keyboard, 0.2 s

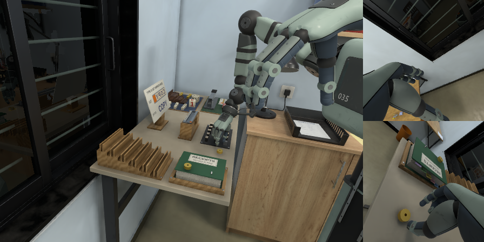R 198 442 829, 0 100 0, -67 0 -74, 21, tips 12 16 104, 13 63 105, 5 36 62, -9 34 55. L 132 70 254, 0 100 0, 99 0 15, 81, tips 13 10 103, 18 -89 104, 3 -89 105, -11 -90 102. Base. Camera 1315, 3 40 92, 100 -8 0

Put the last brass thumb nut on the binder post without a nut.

R> f1 x1
